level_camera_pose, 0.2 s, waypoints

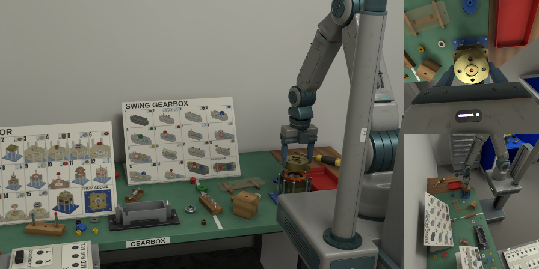R 328 696 1576, 1 100 0, 97 -1 22, 78. Base. Camera 846, 1 36 93, 100 -2 0
R582674644501600500597499522078 B500500500

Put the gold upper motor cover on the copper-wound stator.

R582675644501600500597499522068
